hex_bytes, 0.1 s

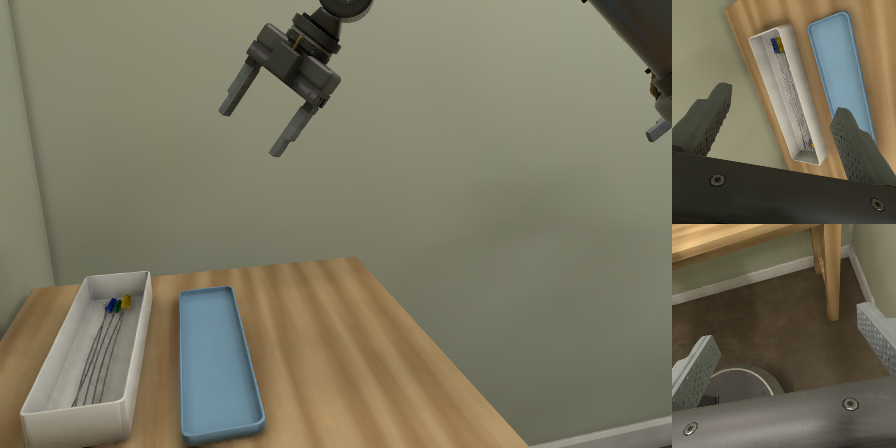R 555 117 851, -79 57 -25, -27 5 96, 110. L -110 88 717, -59 81 0, 76 56 -33, 80. Camera 349, 0 30 96, 100 0 0

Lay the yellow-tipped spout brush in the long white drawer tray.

80080080080080080000084B7F178E847803856463
